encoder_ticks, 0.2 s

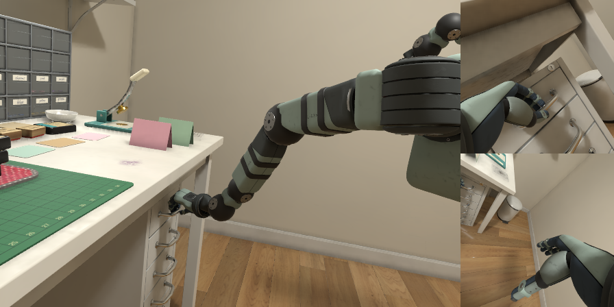R joints 165 55 45 125 68 -10 -27, 439 -271 928, 0 0 -100, 100 0 0, 81, tips 13 -10 103, 18 89 104, 3 90 105, -11 90 102. L joints 79 -6 -5 54 24 45 45, 695 231 557, 64 -5 -76, -71 -41 -57, 8, tips 13 -30 105, 18 -52 105, 3 -50 106, -11 -47 103. Torso joints 530. Camera -183 707 954, 79 -57 -21, -56 -82 12
3927,2672,2563,3468,2825,1930,1746,81,13,-10,103,18,89,104,3,90,105,-11,90,102,2947,1981,1993,2657,2326,2555,2558,8,13,-30,105,18,-52,105,3,-50,106,-11,-47,103,530

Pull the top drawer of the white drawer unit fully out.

3927,2672,2563,3468,2825,1930,1746,81,13,-10,103,18,89,104,3,90,105,-11,90,102,2947,1981,1994,2657,2326,2554,2558,0,18,-65,84,17,-28,94,4,-35,99,-10,-40,100,530
